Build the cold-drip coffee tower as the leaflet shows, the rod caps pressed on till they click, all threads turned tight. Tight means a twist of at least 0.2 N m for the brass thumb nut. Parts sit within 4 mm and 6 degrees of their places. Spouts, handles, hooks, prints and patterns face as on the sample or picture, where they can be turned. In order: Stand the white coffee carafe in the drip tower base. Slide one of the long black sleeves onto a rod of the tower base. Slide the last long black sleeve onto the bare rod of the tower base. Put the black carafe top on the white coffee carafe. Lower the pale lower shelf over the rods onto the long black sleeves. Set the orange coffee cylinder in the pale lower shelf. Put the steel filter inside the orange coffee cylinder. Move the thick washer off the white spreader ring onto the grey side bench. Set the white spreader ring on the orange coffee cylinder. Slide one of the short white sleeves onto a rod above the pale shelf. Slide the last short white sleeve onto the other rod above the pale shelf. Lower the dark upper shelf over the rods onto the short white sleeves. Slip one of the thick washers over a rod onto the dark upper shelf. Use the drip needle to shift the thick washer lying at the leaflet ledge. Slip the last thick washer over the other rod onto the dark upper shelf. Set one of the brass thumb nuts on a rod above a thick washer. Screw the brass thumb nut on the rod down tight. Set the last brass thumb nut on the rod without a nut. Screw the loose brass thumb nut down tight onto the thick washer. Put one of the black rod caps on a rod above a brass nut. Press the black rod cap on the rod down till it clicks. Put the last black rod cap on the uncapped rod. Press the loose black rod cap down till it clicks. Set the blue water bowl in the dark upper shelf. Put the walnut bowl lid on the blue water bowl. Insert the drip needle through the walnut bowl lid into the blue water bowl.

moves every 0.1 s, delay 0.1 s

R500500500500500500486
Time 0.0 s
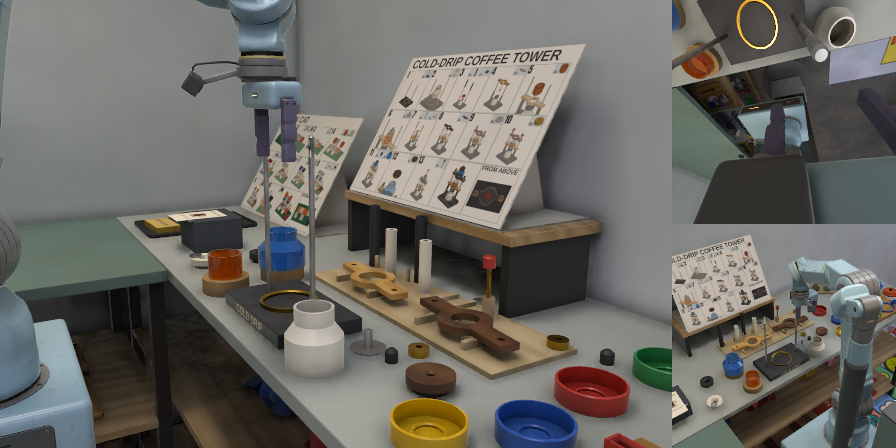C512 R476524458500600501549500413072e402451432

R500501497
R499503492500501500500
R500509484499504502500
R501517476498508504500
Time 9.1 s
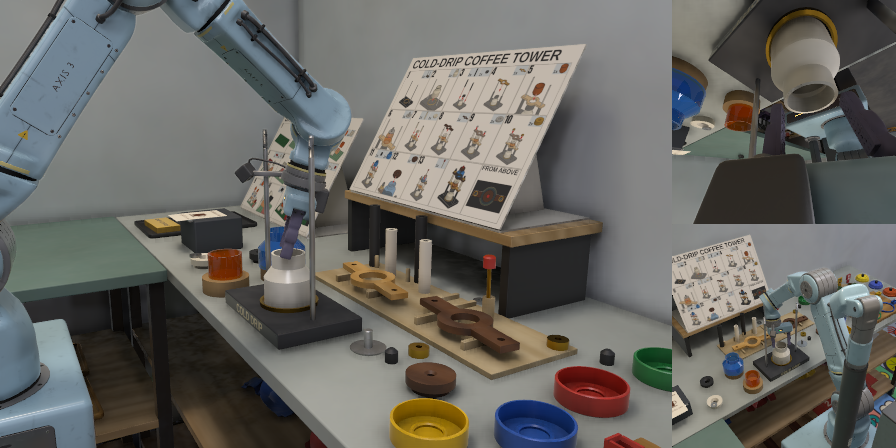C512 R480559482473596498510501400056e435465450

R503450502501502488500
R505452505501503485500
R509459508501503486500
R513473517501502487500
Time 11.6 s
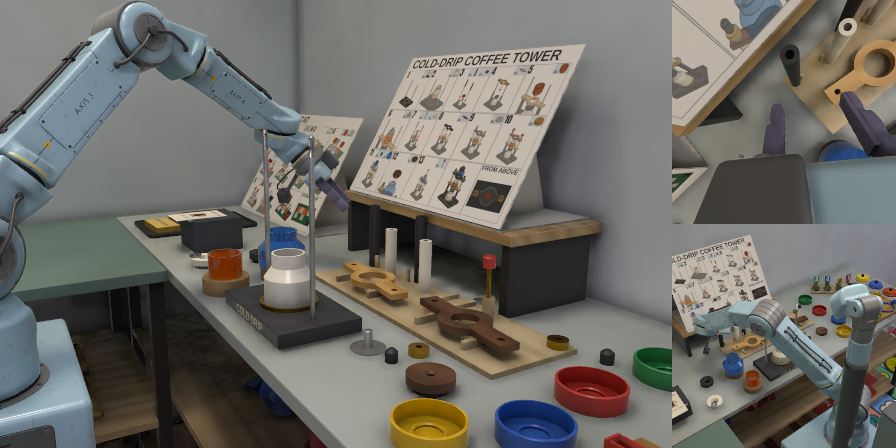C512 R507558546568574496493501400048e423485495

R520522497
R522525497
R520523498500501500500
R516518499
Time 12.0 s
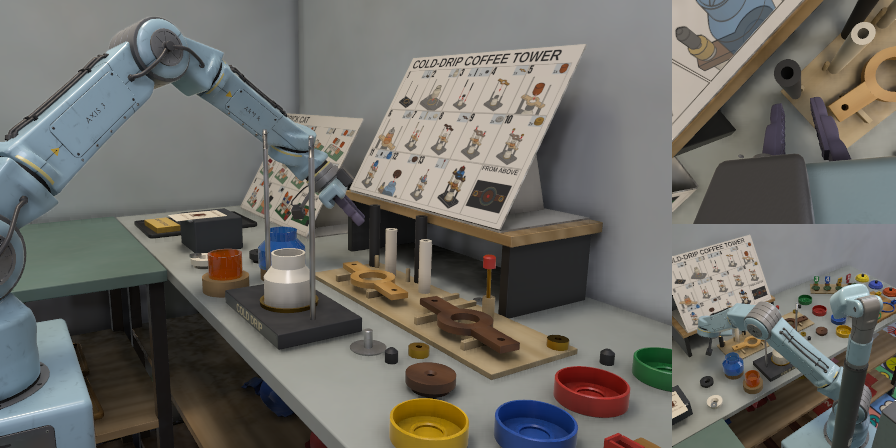C512 R515566545568574496493501400027e428490497

R513515498500500500500
R508509497
R505505497
hold
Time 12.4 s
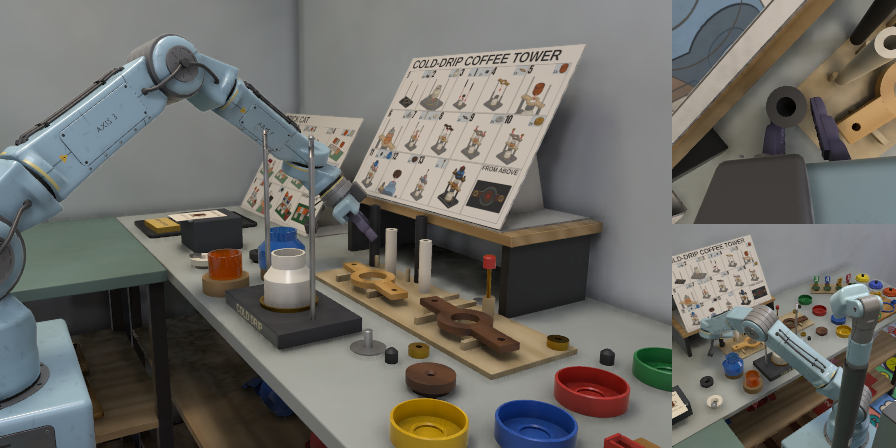C512 R520573544567574496493501400027e432495499

hold
hold
R500501499500500500485
hold
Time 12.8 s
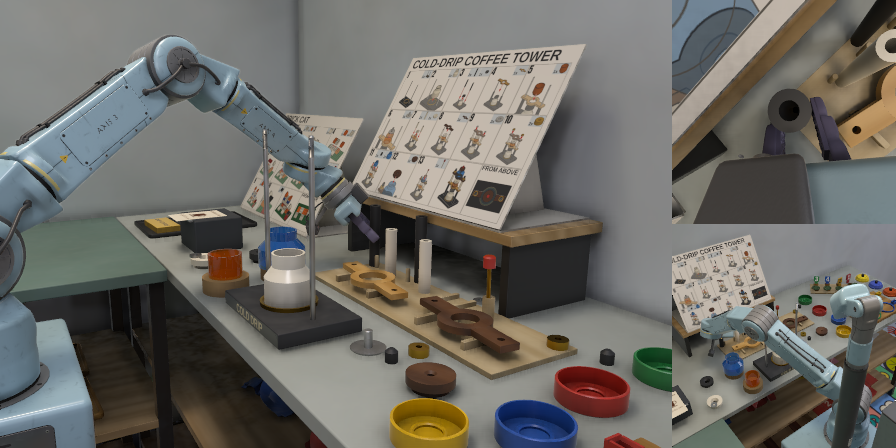C512 R521573544568574496493501400027e433496499

hold
hold
hold
hold
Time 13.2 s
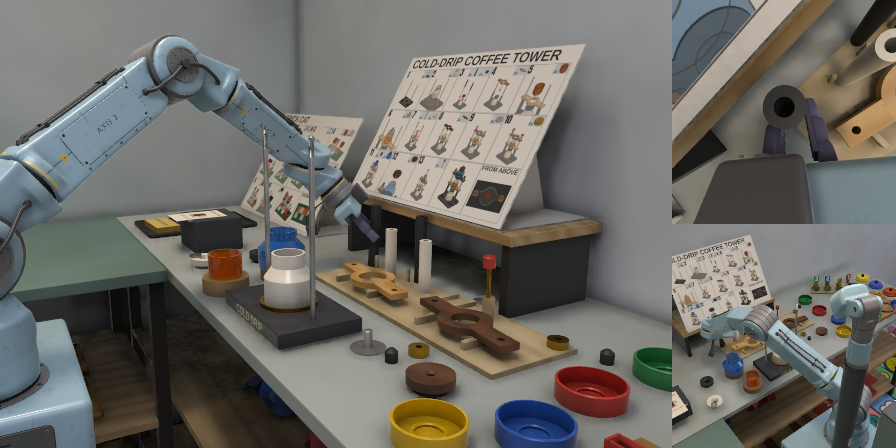C512 R521573544568574496493502400019e433496499

R500500500499500500490
R496496500
R491489499
R484476495
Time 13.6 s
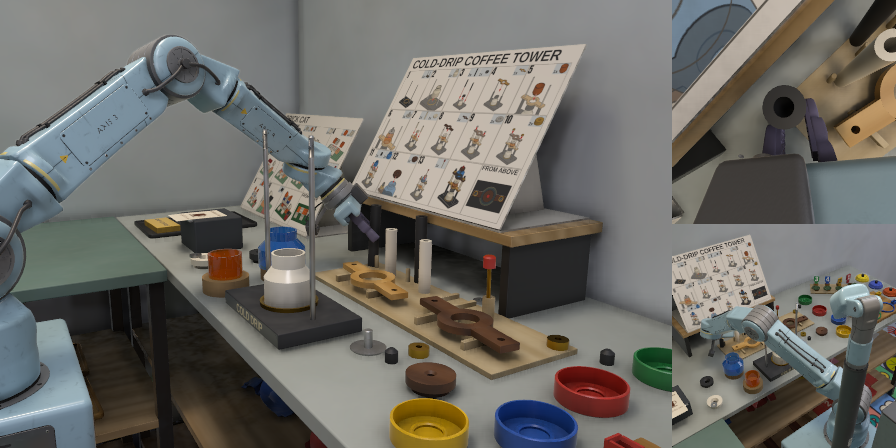C512 R520572544568574496493501400019e431494499

R479465489500501500500
R477457481500504500500
R479456476500507500500
R479455474500510500500
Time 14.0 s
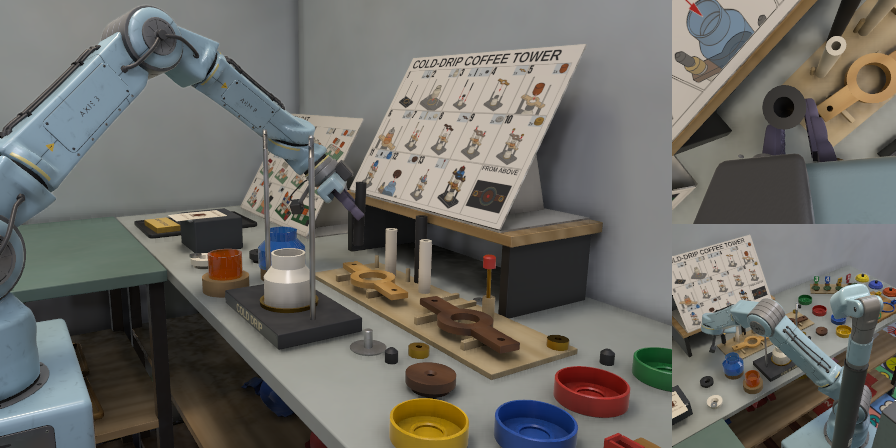C512 R511557537567573493489501401019e422480491

R479454472500513500500
R479455471500514501500
R479455470500515501500
R479456471500514500500
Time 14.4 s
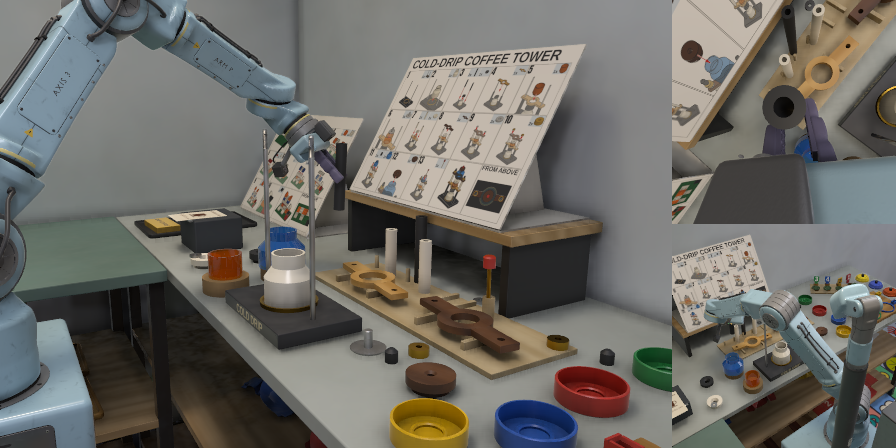C512 R502537525565574482471501404019e412469481

R478456470499514500500e483481476
R477456469499514500500e485483475
R476457470500515500500
R474458469500515500500
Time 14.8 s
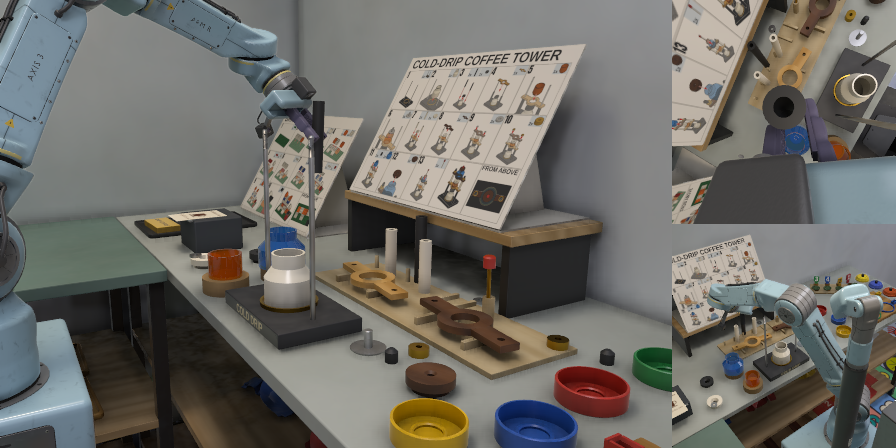C512 R492518512559574468452501412019e405461470

R473460470500514500500
R471466470500513500500
R472474473500512500500
R478486478499509500500
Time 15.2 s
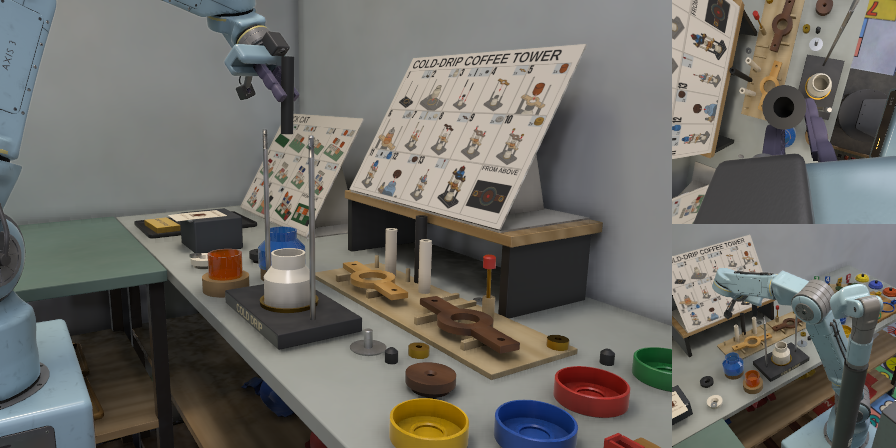C512 R481504501553574459438502422019e400457462

R486496485499506500500
R494501493
hold
hold
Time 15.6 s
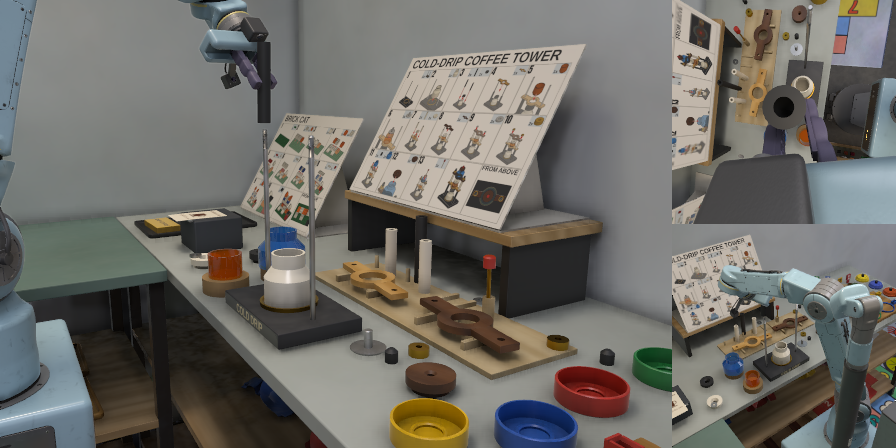C512 R475501494549574454431501428019e397455456

hold
R500503500499500499500
R500506501498500497500
R500507501
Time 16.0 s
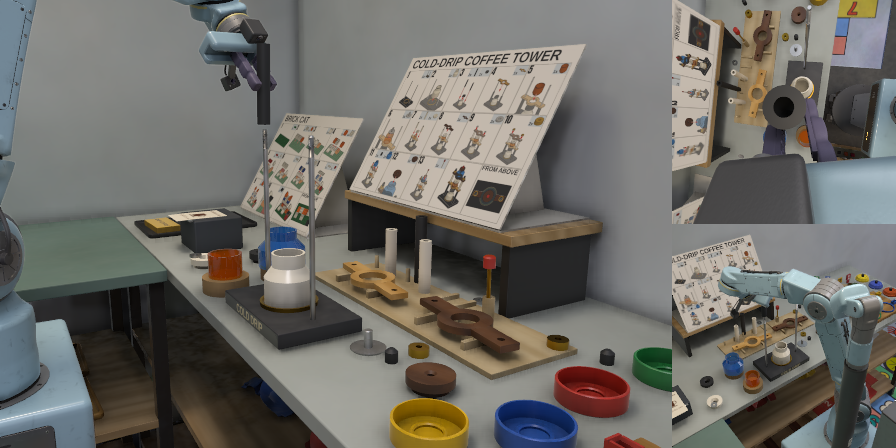C512 R475502494550572453430501428019e397455457

R500507500
R500509499
R500511500
R500513501
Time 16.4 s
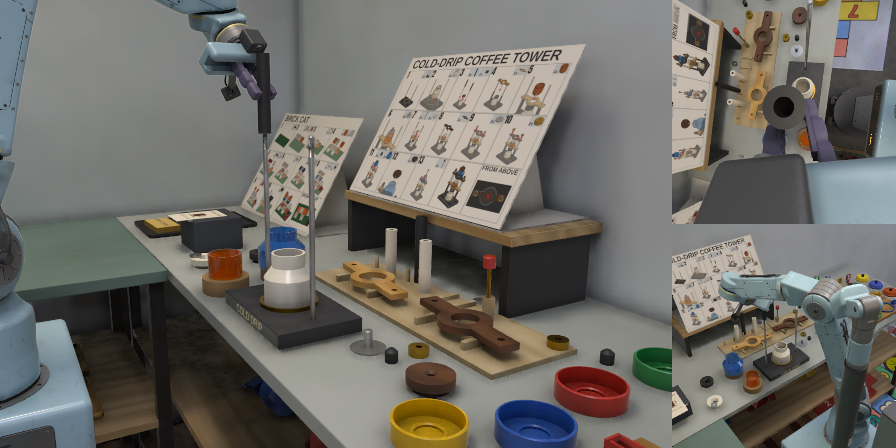C512 R475505494551572452430502428019e397455457

R500513500
R500511501
R500508501
R499505500
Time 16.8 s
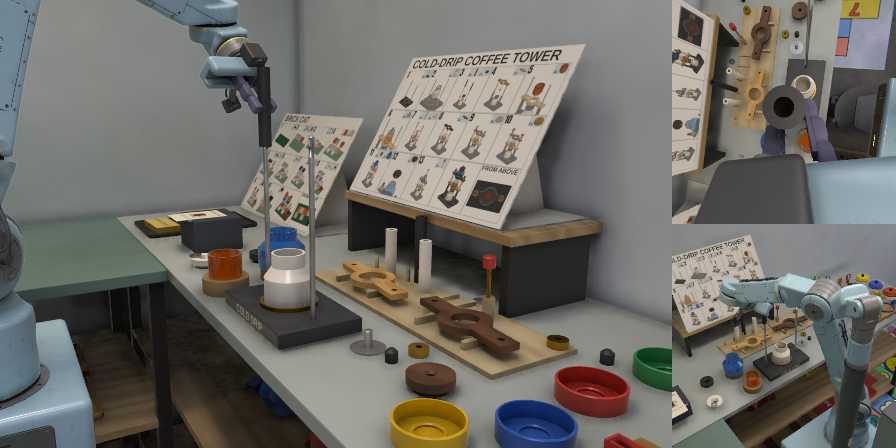C512 R475511494551572452430502428019e397455458

hold
R500502499
R501503499
R501504499
R500506500
hold
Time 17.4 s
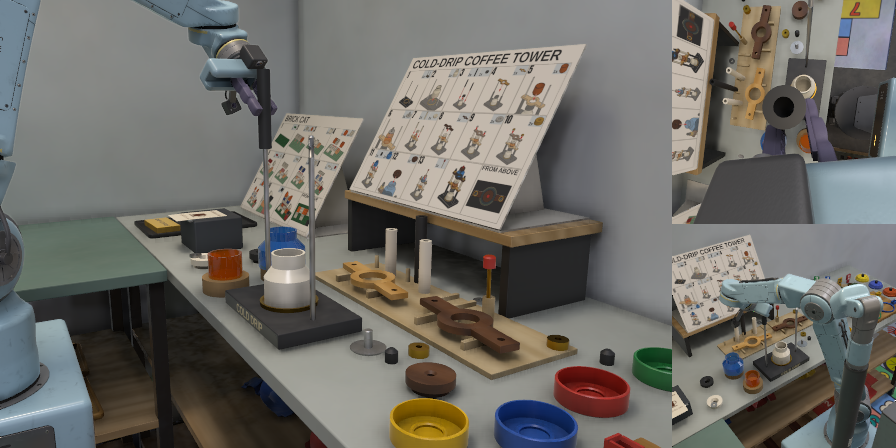C512 R475511494551572452431502428019e397455458

hold
hold
R500503499
R500500499
hold
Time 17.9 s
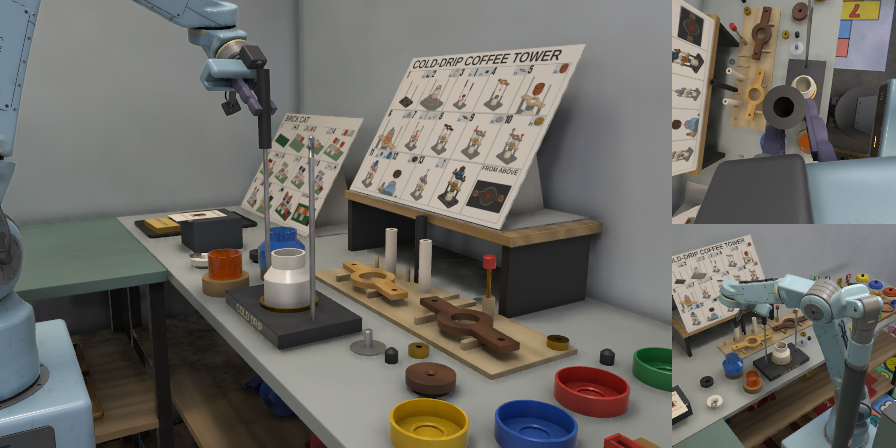C512 R475511494551571452431502428019e397455458

R500501500
R500501500
R499501499
R500500499
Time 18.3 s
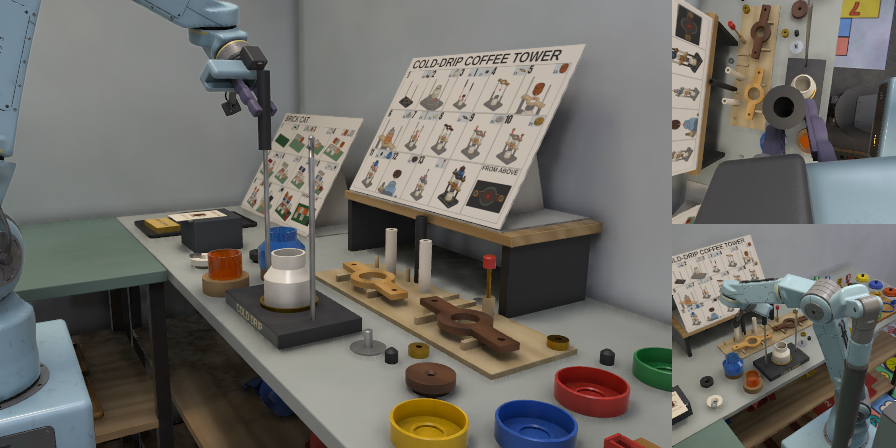C512 R475511494551572452430501428019e397455458

R501501500
R501502500
R500503500
hold
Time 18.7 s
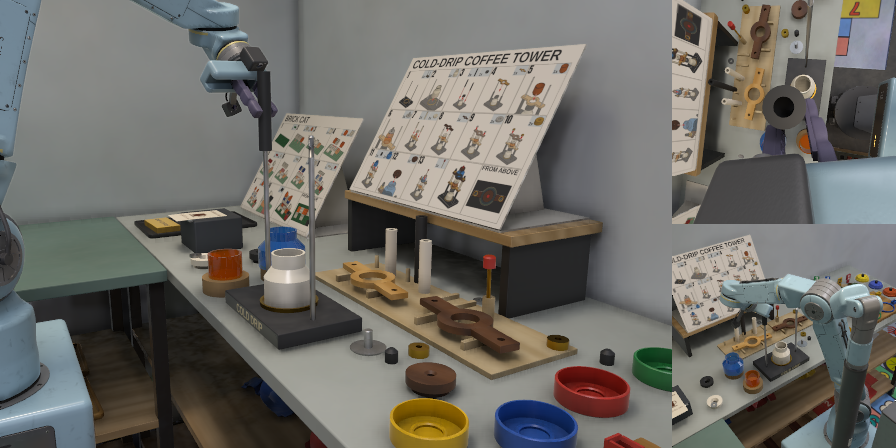C512 R475512494551572452430501428019e397455458

hold
hold
R500504500
R500509500
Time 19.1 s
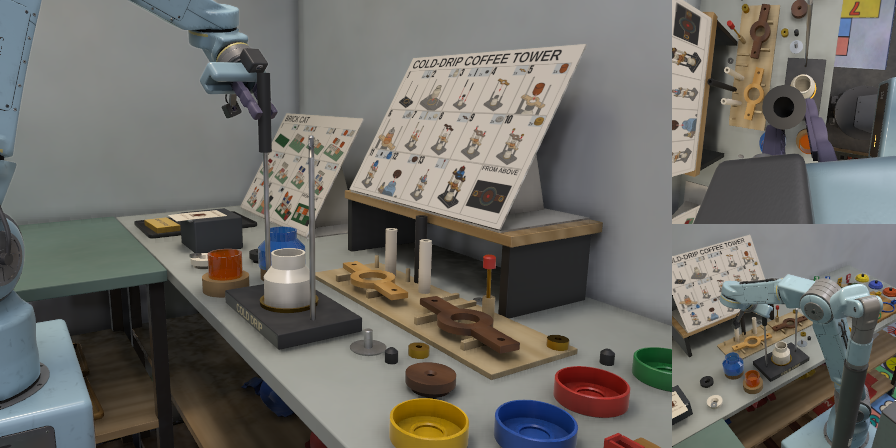C512 R475512494551572452430502428019e397455458

R500516500
R500524500
R500533500
R500539500
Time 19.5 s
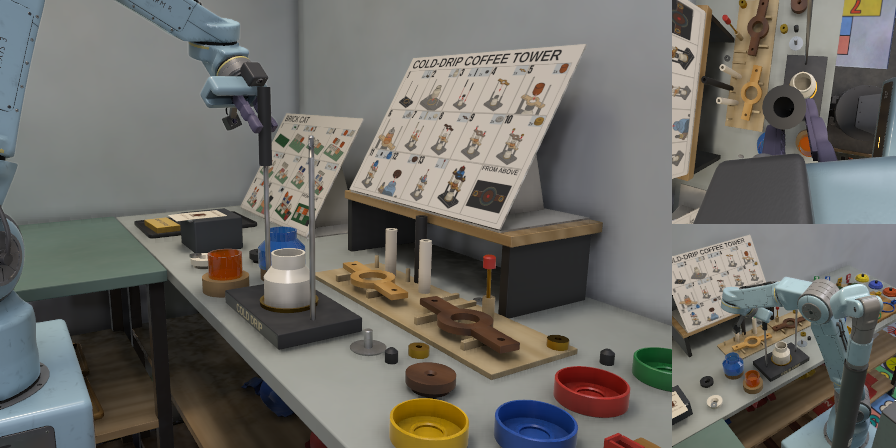C512 R475519494551572452430502428019e398456460

R500543500
R500546500
R500547500
R500545499
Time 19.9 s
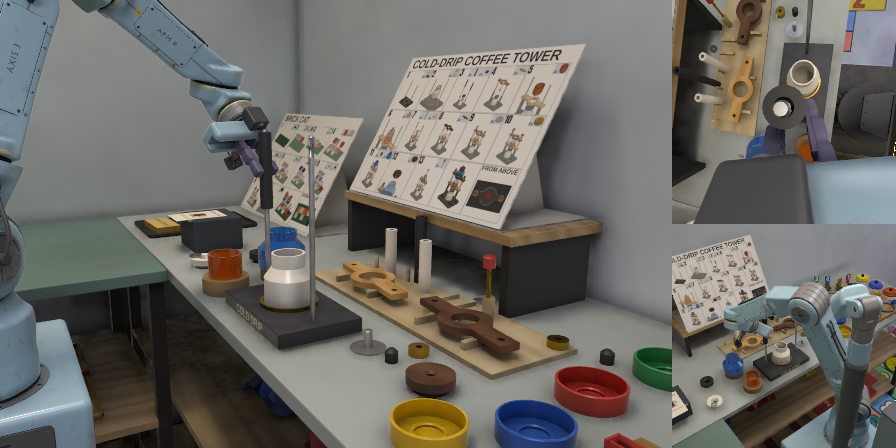C512 R475540494551571452430501428019e401461470

R500544499
R500541499
R500535500
R500531499
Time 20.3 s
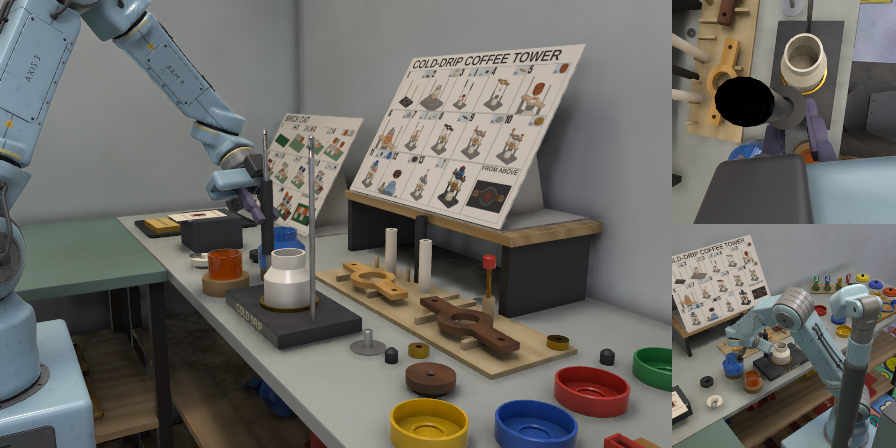C512 R475556494551571452430501428019e404465478

R500524499
R500518499
R500512499
R501507499
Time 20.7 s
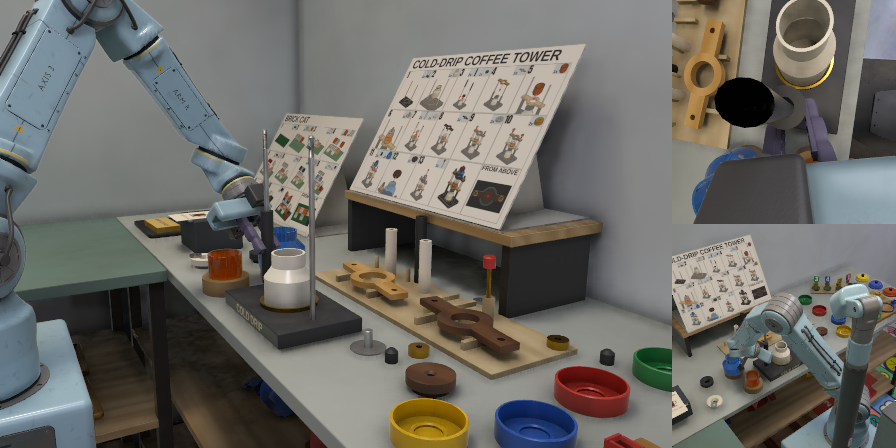C512 R475568494551571452430501428019e407471485

hold
hold
R501500499500500500510
R501500500500500500507
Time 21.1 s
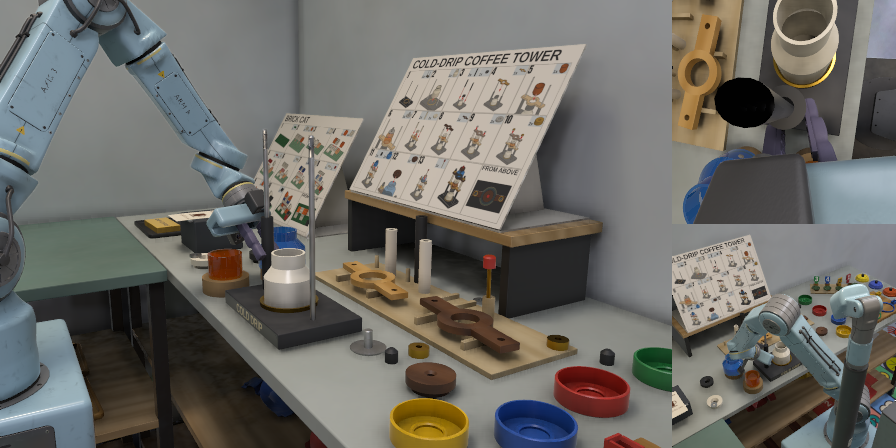C512 R475569494551571452430501428019e407471486

R501500500
hold
hold
hold
hold
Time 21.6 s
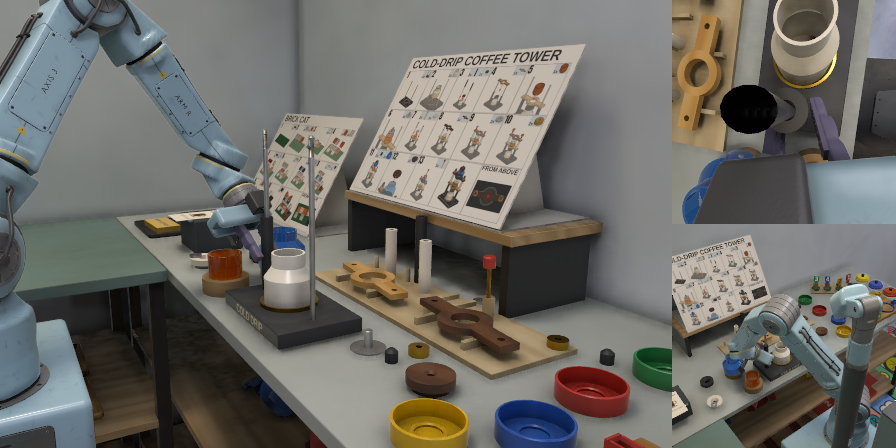C512 R475569494551571452430501428026e407471486

hold
R500499502
R498496504
R495492506
R492486511
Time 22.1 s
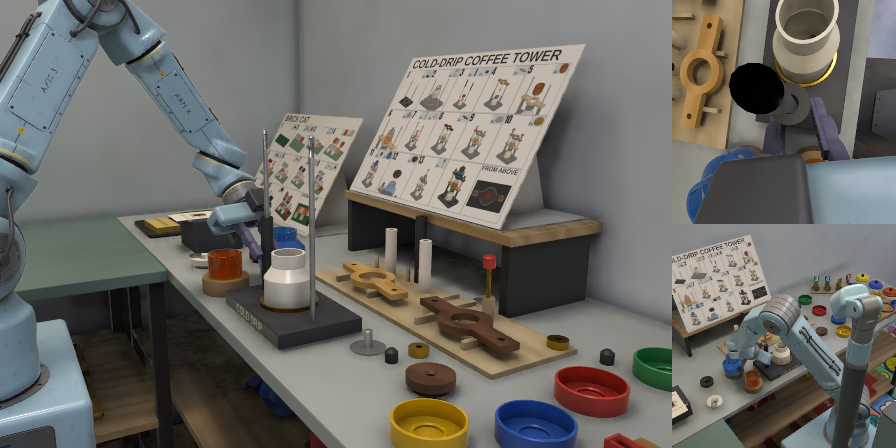C512 R474568495551571452430501428026e407471486

R493482516
R503480522500497499500
R517480527499493499500
R531483529498490499500
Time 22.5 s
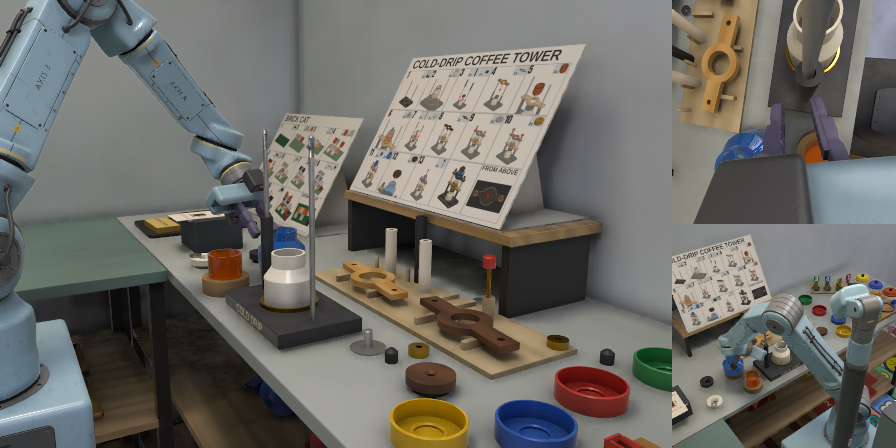C512 R474560503553571454433502426026e404469484

R541488526498489498500
R548492522499488498500
R550495518499487498500
R552498514499487498500
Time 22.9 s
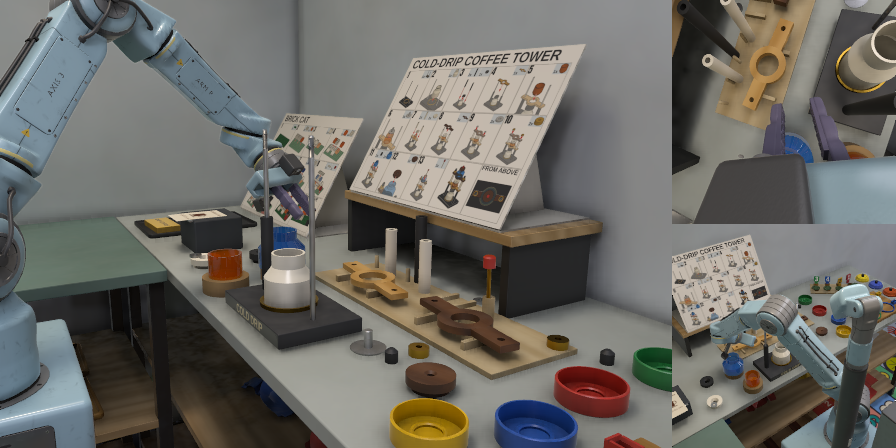C512 R495555514563568463448501415026e413474488

R552501511499487497500
R553503508499488497500
R551504506499488498500
R547506504500489498500
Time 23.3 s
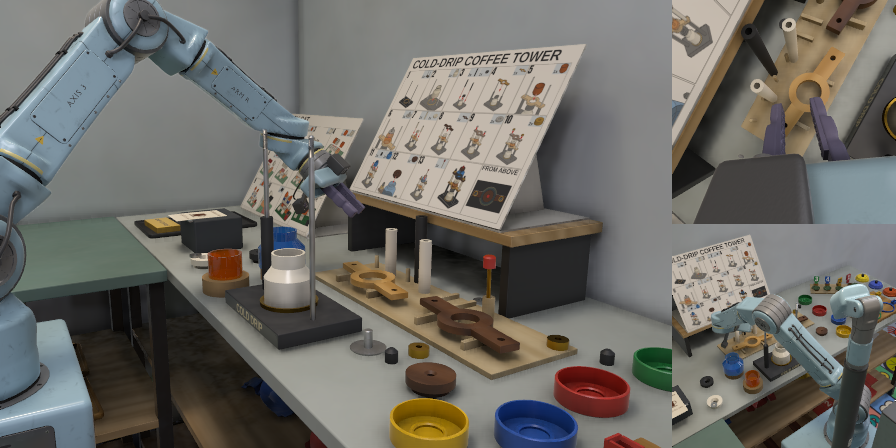C512 R514555518570566472462501408026e421480490

R541507502500490498500
R528507503500492498500
R517505503500495499500
R507503502
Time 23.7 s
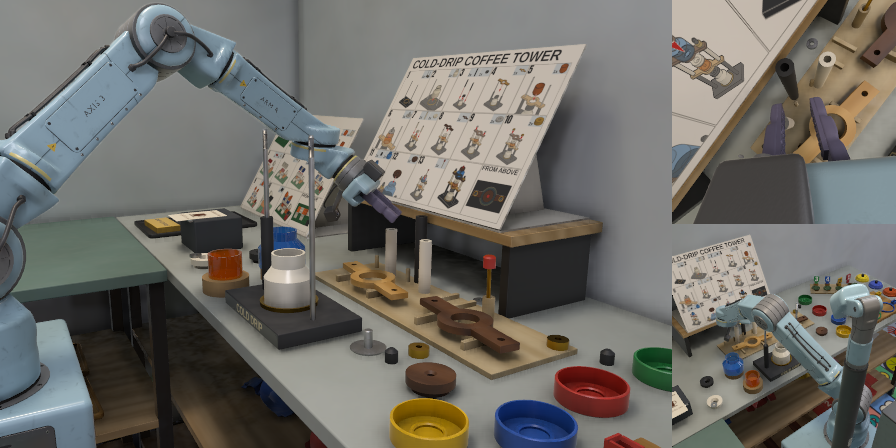C512 R530558520575564481474501403026e431485490

hold
hold
R504502499
R509506499
R515511497
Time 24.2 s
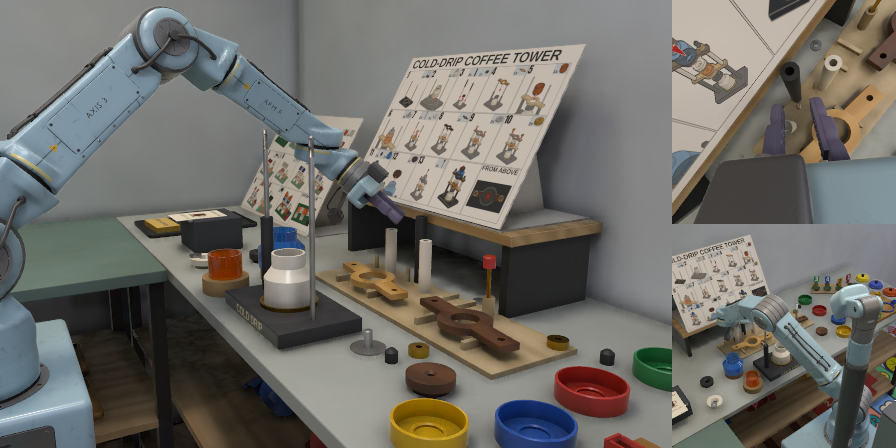C512 R532559520575564482475501403026e434488491

R517515496
R516514495
R513511496
R508507496
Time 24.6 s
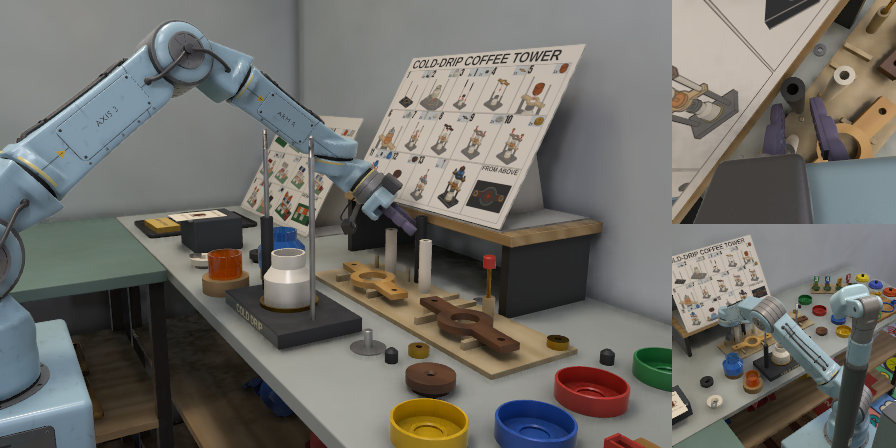C512 R538564518575564481475501403026e439492491

R504505496
R502502497
hold
hold
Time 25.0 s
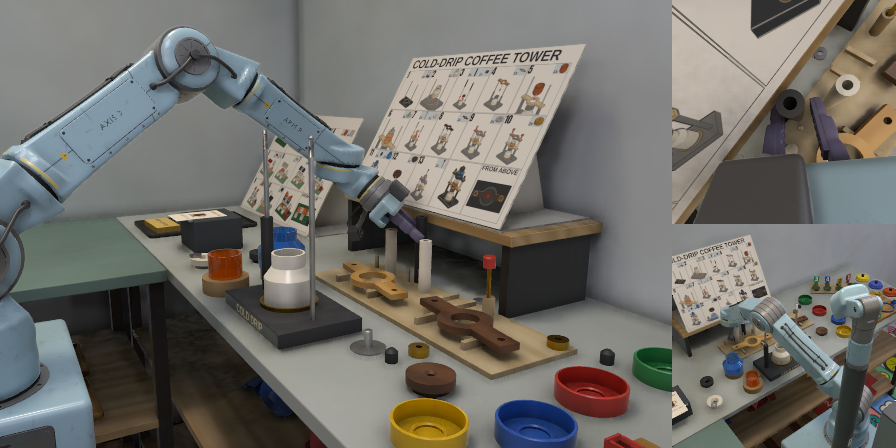C512 R540566517575564482475501403026e441494491

hold
R500500500500500500486
hold
hold
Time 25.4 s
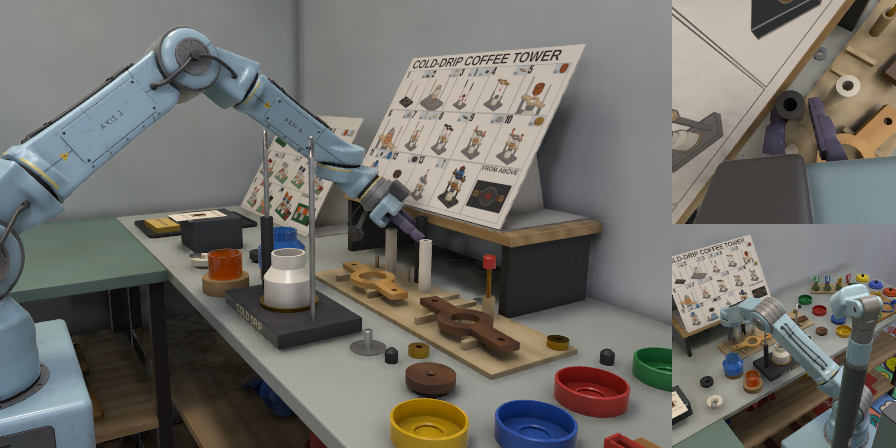C512 R540566517575564482475501403021e441494491

hold
hold
hold
R499497498500500500490
R497493495
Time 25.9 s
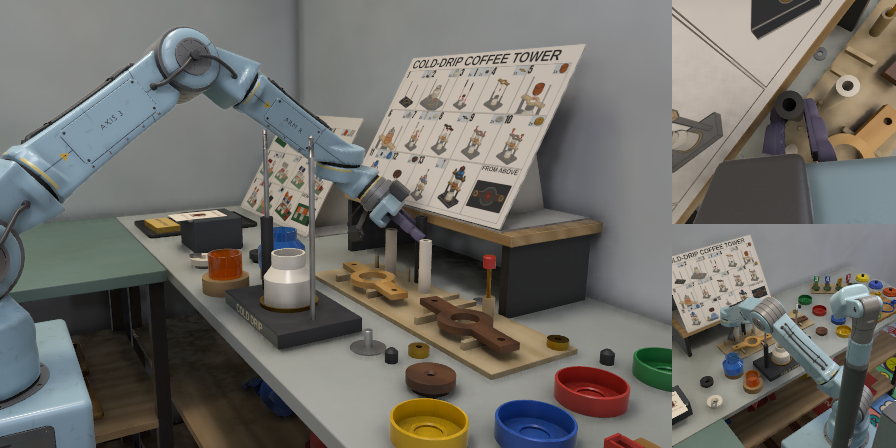C512 R540566517575564481475501403019e441494491

R491484491
R484474488500501500500
R477464486500503500500
R473461486500505500500
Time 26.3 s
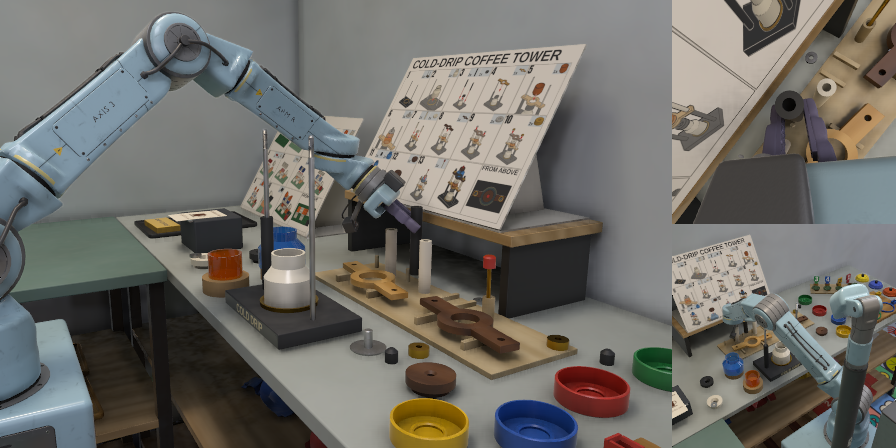C512 R535557512575564481474501403019e434484487

R472458485500505500500
R473457483500505500500
R474457480500506500500
R474458478500506500500
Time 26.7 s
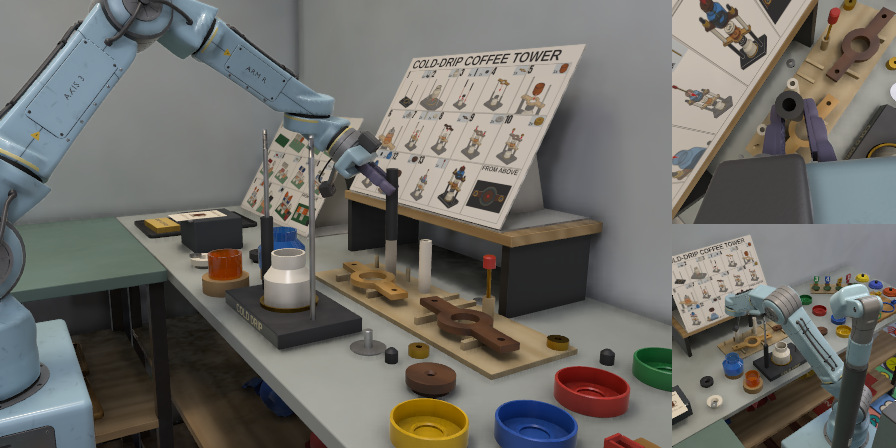C512 R525542506573564476468502405019e425474480

R475458475499505500500
R477458472499505500500
R479459471500504500500
R480460468
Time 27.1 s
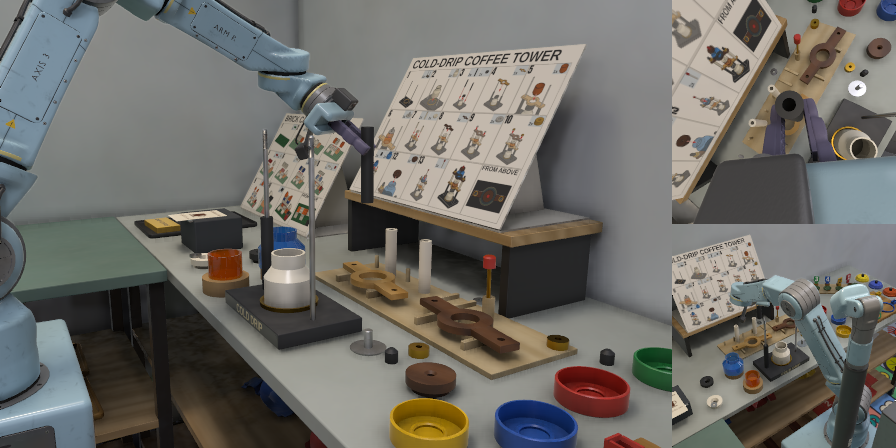C512 R514524496571564471461501408019e414463469

R481462466
R482463465
R482465462
R484468461
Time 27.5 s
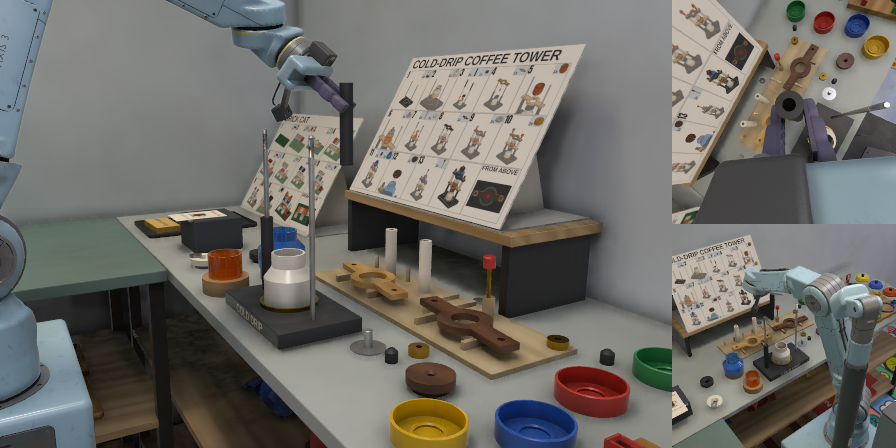C512 R505507481571564470460501409019e404455452

R484472460
R484478463
R484486470
R487495482
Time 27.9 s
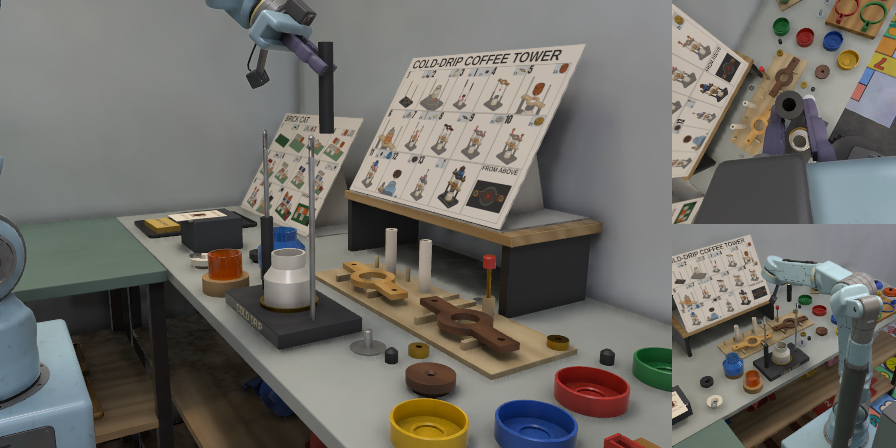C512 R497494462571564470460502409019e393450431

R492501493
hold
hold
hold
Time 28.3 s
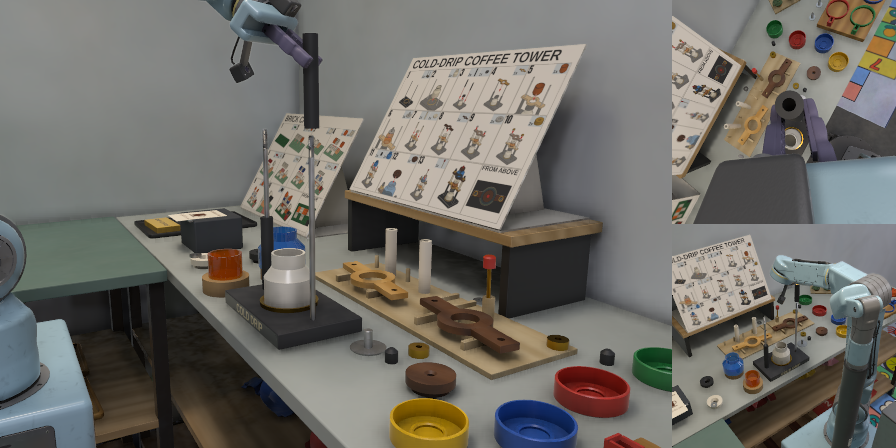C512 R494494459571564470459501409019e392450429

R500503500
R499506500500500501500
R499508501
R500508500
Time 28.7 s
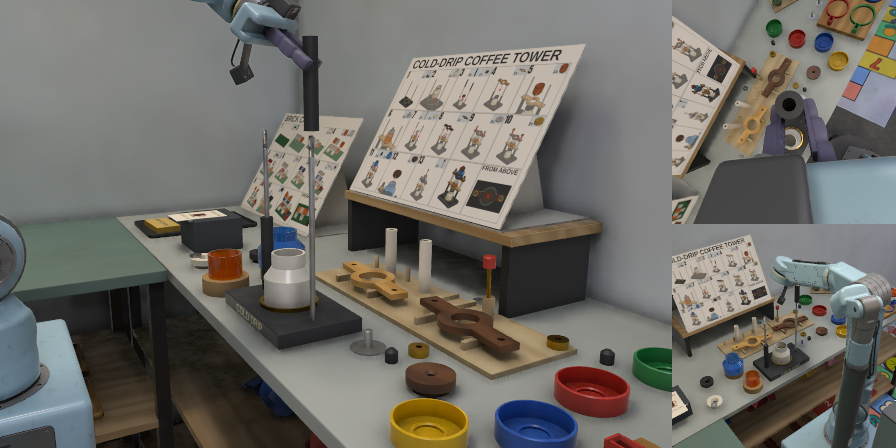C512 R494496459570564469459501409019e392450429

R500509500
R500511500
R500513500
R500513500
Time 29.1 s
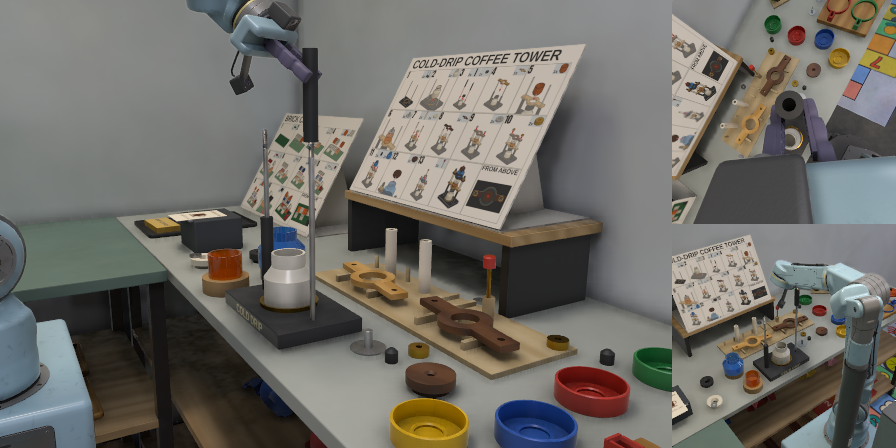C512 R494499459570564469459501409019e393450430

R500510501
R500508501
hold
R499502499
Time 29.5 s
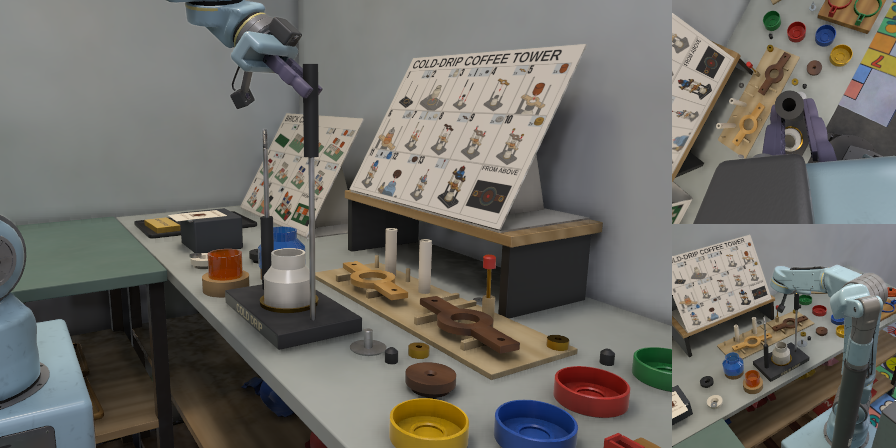C512 R494504459570564469459501409019e393450431

R500502499
R501503499
R501504499
R500506500
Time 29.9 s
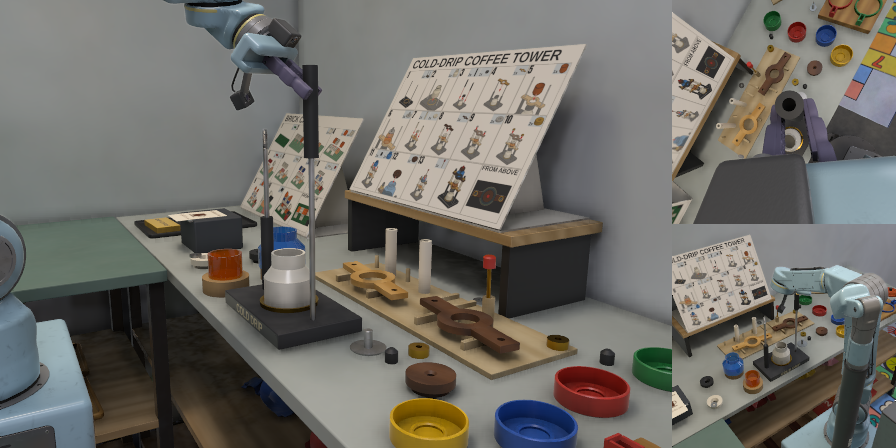C512 R494504459571564470460501409019e393450431

hold
hold
hold
R501503499
R501500499
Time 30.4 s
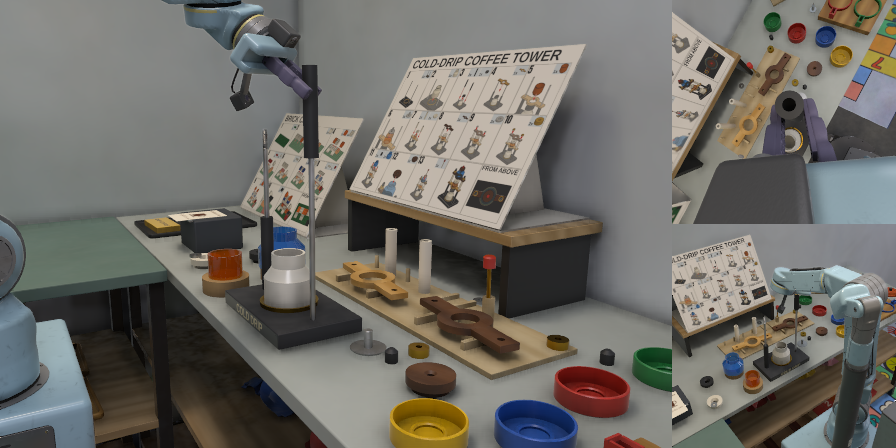C512 R494504460571563469460501409019e393450431

hold
R500501500
R499501500
hold
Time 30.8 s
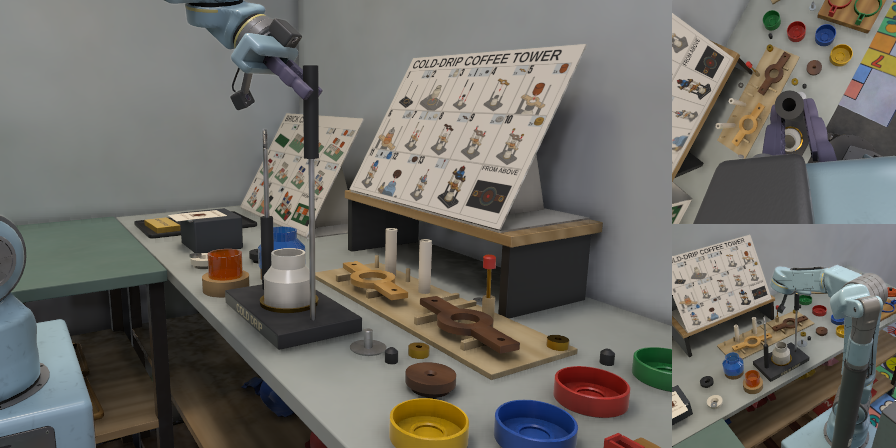C512 R494504459570564469459501409019e393450431

R500500499
R501501500
R501502500
R500503500
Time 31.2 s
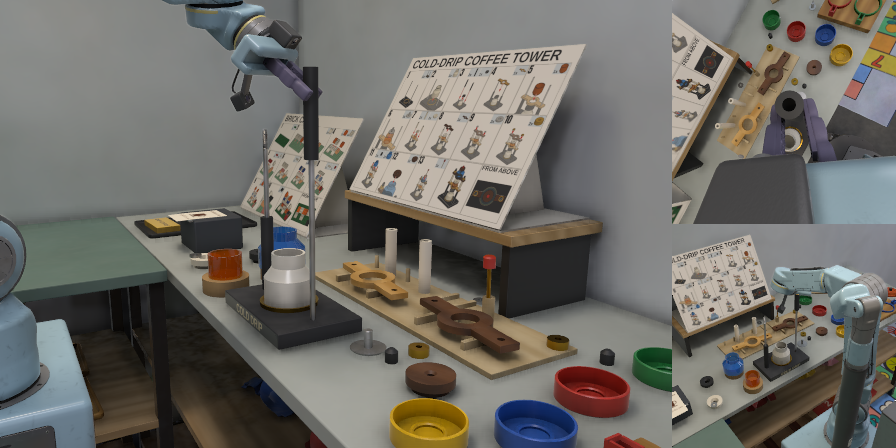C512 R494505459570564469459501409019e393450431

R499503500
hold
hold
hold
R500504500
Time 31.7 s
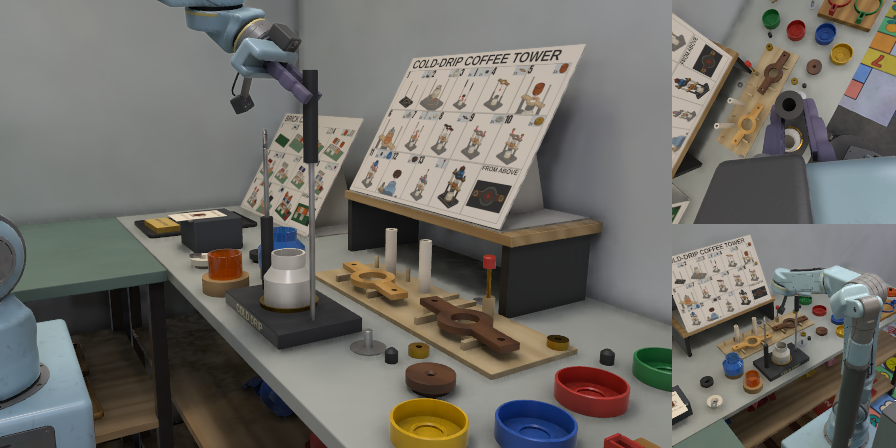C512 R494506459570564469459501409019e393450431

R500509500
R500516500
R500523500
R500533500
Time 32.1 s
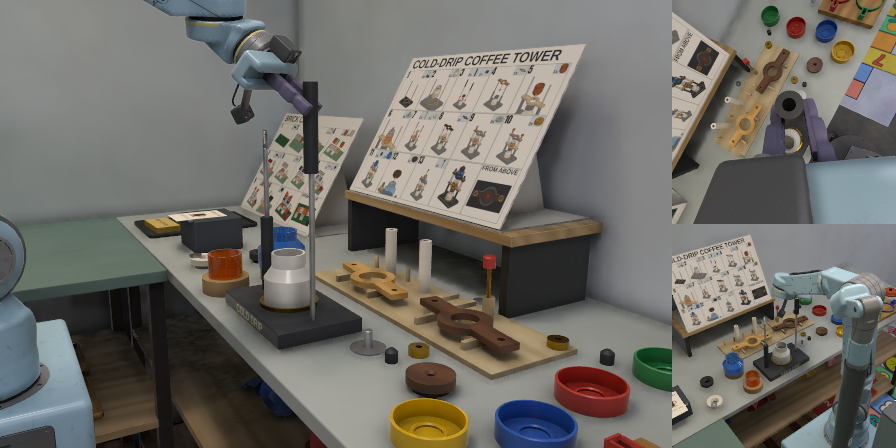C512 R494512459570564469459501409019e395451433

R500540500
R500543500
R500545500
R500546500
